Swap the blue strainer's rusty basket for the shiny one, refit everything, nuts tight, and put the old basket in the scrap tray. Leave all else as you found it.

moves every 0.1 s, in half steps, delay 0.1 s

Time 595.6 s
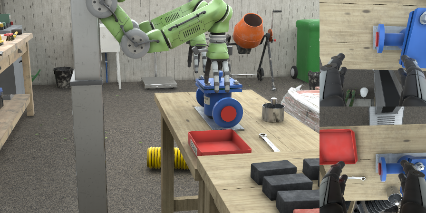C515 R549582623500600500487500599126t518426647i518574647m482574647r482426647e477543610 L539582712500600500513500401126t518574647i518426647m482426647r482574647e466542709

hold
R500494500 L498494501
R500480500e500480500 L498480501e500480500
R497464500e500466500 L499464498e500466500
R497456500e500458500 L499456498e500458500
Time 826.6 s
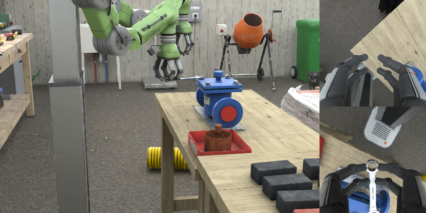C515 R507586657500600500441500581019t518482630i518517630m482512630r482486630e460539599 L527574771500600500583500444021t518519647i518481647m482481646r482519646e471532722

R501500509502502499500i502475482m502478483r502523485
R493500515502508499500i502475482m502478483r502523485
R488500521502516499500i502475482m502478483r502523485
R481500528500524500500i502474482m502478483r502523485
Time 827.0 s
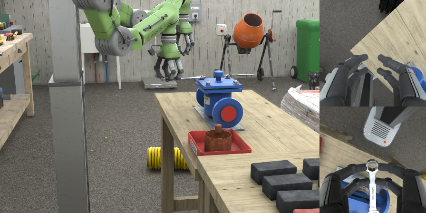C515 R507586660500600500446500584019t518482630i518517630m482512630r482486630e461540600 L527574771500600500583500444021t518519647i518481647m482481646r482519646e471532722

R477498538500528500500i502475482m502478483r502523485
R474498547502532499500i502476482m502477482r502523485
R475498552502534499500i502476482m502478482r502524485
R477496555501534502500i502476482m502478482r502524485
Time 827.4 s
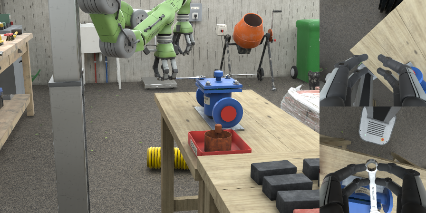C515 R503587668501600500465500594019t518481630i518516630m482512630r482486630e465542603 L527574771500600501583500444021t518519647i518481647m482481646r482519646e471532721

R483496556501534502500i502476482m502478482r502524485
R486496556503534500500i502476482m502478483r502524485
R488496557503534500500t500518488i502476482m502478483r502524485
R492494559503534500500i502476482m502478483r502524485
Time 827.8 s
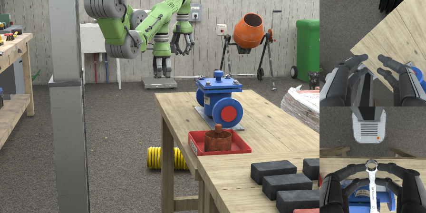C515 R501587677501600500488500599019t518481630i518516630m482512630r482486630e469544611 L527574771500600501583500444021t518519647i518481647m482481646r482519646e471532722

R495494559503532500500i502476482m502478483r502524485
R499496562502532499500i502476482m502478483r502524485
R502496559502530499500i502476482m502478483r502524485
R501494543503520500500i502477483m502478483r502524485
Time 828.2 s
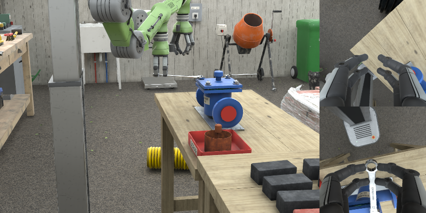C515 R500587687501600500511500599019t518481630i518515630m482511630r482485630e472545619 L527574771500600501583500444021t518519647i518481647m482481646r482519646e471532722

Rt500518490i500477484r500525483
hold
hold
R502494528502506499500
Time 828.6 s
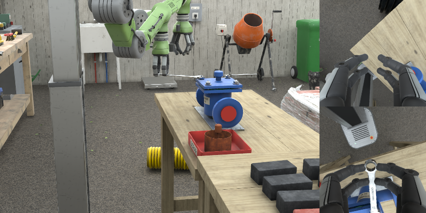C515 R500587688500600500515500599019t517479631i518514630m482510630r482484630e472545620 L527574771500600501583500444021t518519647i518481647m482481646r482519646e471532722

R504494537502512499500
R505492535502510499500
Rt502522487
hold
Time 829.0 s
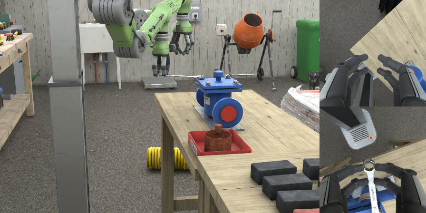C515 R501587689500600500520500598019t518476632i518511629m482509630r482483630e473545623 L526573770500600501583500444021t518519647i518481647m482481646r482519646e472532722

hold
R501492516502496499500
R500492503502490499500
R497494492500486497500
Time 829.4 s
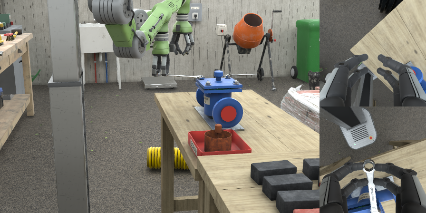C515 R501587689500600501516499599019t521477631i518512629m482508630r482482630e473545621 L526574771500600501583500444021t518519647i518481647m482481646r482519646e472532722

R495494486499486498500
R491496487t498520489r500527483
R484496491500496500500
R477496492i500477484
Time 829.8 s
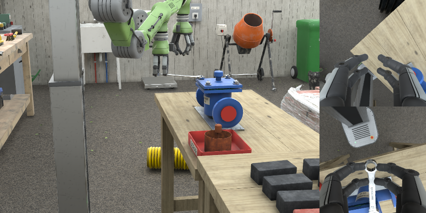C515 R500586687500600501510499600019t520481631i518515629m482510630r482484630e471545618 L527574772500600500583500444021t518519647i518481647m482481646r482519646e471532722

R469496495
R468494496
R472494495
R485496496t499517490i500475482m500478482
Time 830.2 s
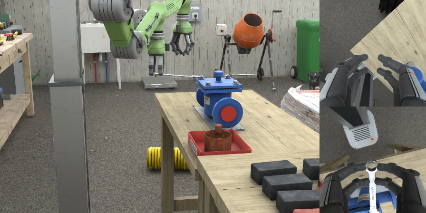C515 R495586686500600501509499600018t519481630i518516629m482511631r482485630e470545616 L526574772500600500583500444021t518519647i518481647m482481646r482519646e471532722

hold
hold
hold
hold
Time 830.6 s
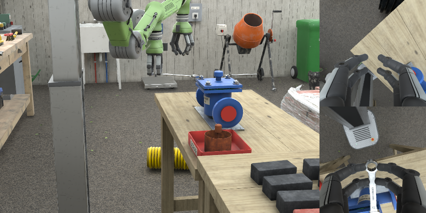C515 R494586686500600501509499600018t519481631i518516629m482511630r482485630e470545615 L527574772500600500583500444021t518519647i518481647m482481646r482519646e471532722

R496498498499500498500
R496488498
R497470500e503480505
R512458496500484500500
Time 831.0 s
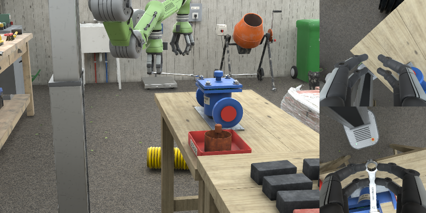C515 R494583686500600500509500600018t519481631i518516629m482511630r482485630e470543616 L527574772500600500583500444021t518519647i518481647m482481646r482519646e471531722

R535458495500454500500
R557470494499428498500
R569482494500412497500
R573490493500404497500
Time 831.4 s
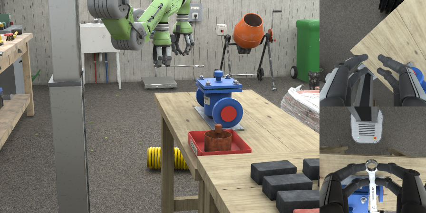C515 R505577685500600500464500593018t519481631i518516629m482511630r482485630e473537619 L527574772500600500583500444021t518519647i518481647m482481646r482519646e471531722

R575494492499402498500
R574494495499402498500
R574494495500402497500
R573492493500402497500i499475482m499478482r499524484
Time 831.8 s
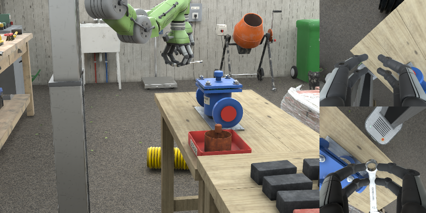C515 R521576684500600500411500546018t519481631i518516629m482511630r482485630e478531623 L527574772500600500583500444021t518519647i518481647m482481646r482519646e471531721

R573492493500404497500
R574494495502404499500
R575494492502402499500
R575492492502402496500t500516490i499475481m499478482r499524484
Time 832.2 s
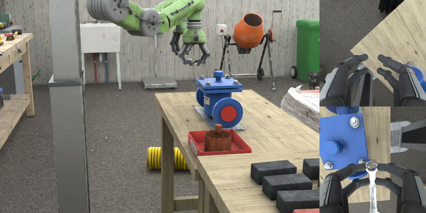C515 R537575683499600500403499476018t519481631i518516629m482512630r482486630e486526628 L527574772500600500583500444021t518519647i518481647m482481646r482519646e471531721

R573492493502402496500i499475481m499478482r499524484
R573494493500402497500i499475481m499478482r499524484
R573494493502404499500i499475481m499478481r499524484
R574494495502404499500i499475482m499478482r499524484
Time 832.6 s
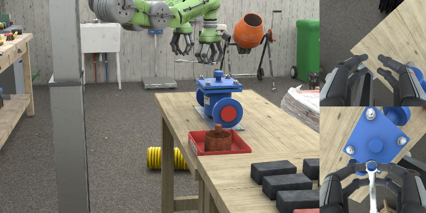C515 R554574682500600500442500418019t519481631i518516629m482511630r482485630e495520632 L527574772500600500583500444021t518519647i518481647m482481646r482519646e471531721

R574492495500402497500i499475481m499478481r499524484
R573492493500402497500i499475481m499478482r499524484
R573492493502402499500t499516491i499475481m499478482r498524484
R572494491500404500500i499475481m498478482r498524484
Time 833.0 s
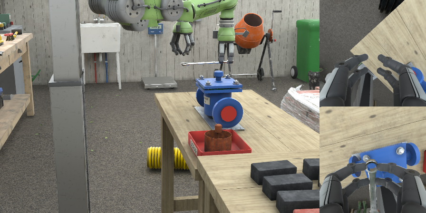C515 R570573681500600500510500401019t519481631i518516629m482511630r482485630e507513636 L527574772500600500583500444021t518519647i518481647m482481646r482519646e471531721

R570494492500408500500i499475481m498478482r498524484e559478518
R561492494502420499500i498474481m498478482r498524484e551488513 Le501494502
R545494495502440499500i498474481m498478482r498524484e538492510
R525492497500462497500i498474481m498478482r498524484e523496506 Le501494502
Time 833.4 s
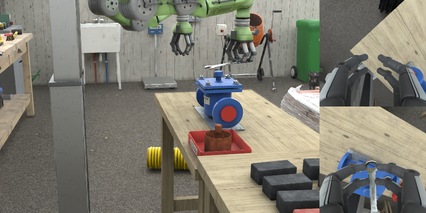C515 R583572681500600500563500422019t519481631i518516629m482512630r482486630e517509639 L527574772500600500583500444021t518519647i518481647m482481646r482519646e471530721

R507498495i498475481m498478482r498524484
Ri498475481m498478482r498524484
Ri498474480m498478482r498524484
Ri498474480m498478482r498524484
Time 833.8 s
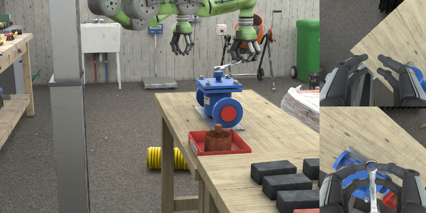C515 R584572681501600500568500427019t519481631i518516629m482512630r482486630e518509639 L527574772500600500583500444021t518519647i518481647m482481646r482519646e471530721

Ri498475480m498478481r498524484 B503502500
Ri498475481m498478482r498524484 B512506500
Ri498475480m498478482r498524484 B525512499
R504502502500500503500i498474480m498478482r498524484 B536518499
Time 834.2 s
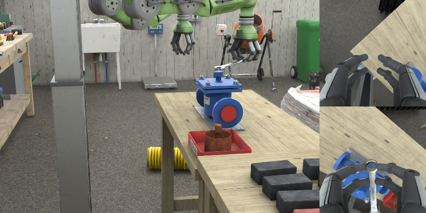C515 R588571682502600501568499427019t519481631i518516629m482512630r482486630e523509642 L530573774501600501583500444021t518519647i518481647m482481646r482519646e476530724

Ri498474480m498478482r498524485 L509506506498500501500 B542521499
Ri498475480m498478482r498524484 B542521499
Ri498475480m498478482r498524484 B536518499
Ri498475481m498478482r498524485 B525513499
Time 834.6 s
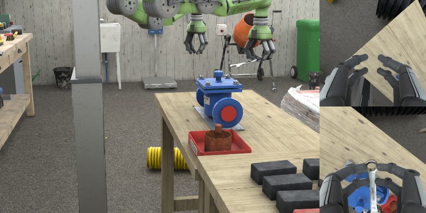C515 R607574695499600500568500426019t519481631i518516629m482512630r482486630e539509653 L549575786499600499582500443021t518519647i518481647m482481646r482519646e492530735

Ri498475480m498478482r497524485 B511506500
Ri498474480m497478482r497524485
Ri498475480m497478482r497524484
Ri497475481m497478482r497524485
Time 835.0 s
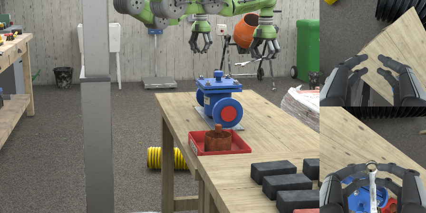C515 R606572695501600501568500426019t519481631i518516629m482511630r482485630e540510654 L549573786500600500582500443021t518519647i518481647m482481646r482519646e493530736

Ri497475481m497478482r497524485
Ri497475480m497478482r497524485
Ri497475480m497478482r497524485
Ri497475480m497478482r497524485
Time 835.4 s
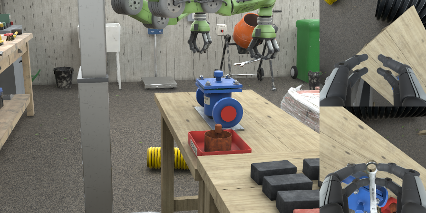C515 R608573696500600500568500427019t519481631i518516629m482511630r482485630e541509655 L550575787500600500582500443021t518519647i518481647m482481646r482519646e494530737

Ri497475480m497478482r497524485
Ri497475480m497478482r497524485
Ri497475480m497478482r497524485
R499504496i497475480m497478482r497524485
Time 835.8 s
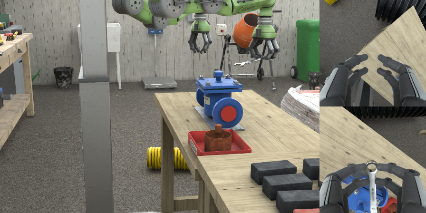C515 R607572695500600501568500426019t519481631i518516629m482511630r482485630e541509655 L549574787500600500582500443021t518519647i518481647m482481646r482519646e494530737

R503522493i497475480m497478482r497524485
R503536491i497475480m497478482r497524485
R500542490i497475480m497478482r497524485
R497540492i497475480m497478482r497524485
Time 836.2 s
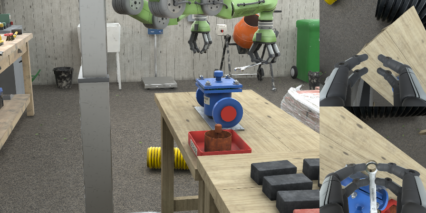C515 R608579694500600500568500426019t519481631i518516629m482511630r482485630e541512654 L550574787500600500582500443021t518519647i518481647m482481646r482519646e494530737

R494534495i497475480m497478482r496524485
R495526496500502500500i497475480m497478482r496524485
R497516495i497475480m496478482r496524485
R497506495i497475480m496478482r496524485
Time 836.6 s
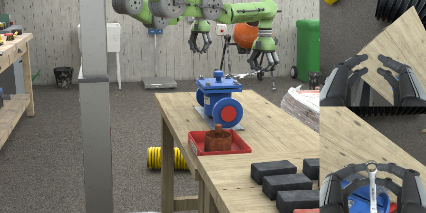C515 R607585694500600500567500426019t519481631i518516629m482511630r482485630e541515654 L550574787500600500582500443021t518519647i518481647m482481646r482519646e494530737

Ri497475480m496478482r496524485
Ri497475480m496478482r496524485
Ri496475479m496478482r496524485
R498498497i496475479m496478482r496524485
R496500498497500500500i496475480m496478482r496524485
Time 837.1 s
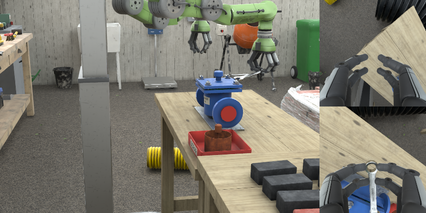C515 R607586694500600500567500426019t519481631i518516629m482511630r482485630e541516654 L550574787500600500582500443021t518519647i518481647m482481646r482519646e494530737

R493504500495498496500i496475480m496478482r496524485
R491506501493498493500i496475480m496478482r496524485
R493504497i496474479m496478482r496524485
R495500493i496474479m496478482r496524485
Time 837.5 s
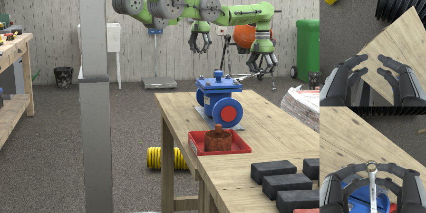C515 R606587694503600497568495427019t519481631i518516629m482511630r482485630e539517654 L550574787500600500582500443021t518519647i518481647m482481646r482519646e494530737

R496496491i496475480m496478482r496524485
R493498490i496475480m496478482r496524485
R492498489i496475479m496478482r496524485
R493498490i496474479m496478482r495524485
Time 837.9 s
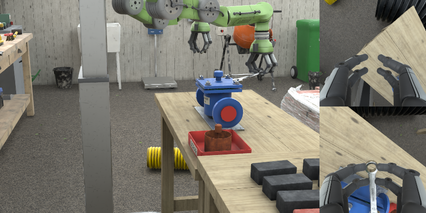C515 R606587692504600497568495427019t519481631i518516629m482511630r482486630e538517653 L550574787500600500582500443021t518519647i518481647m482481646r482519646e494530737

R494498492i496475479m496478482r495524485
R493500490i496475480m495478482r495524485
R495500489i496475480m495478482r495524485
R498500487498504501500i496475479m495478482r495523485
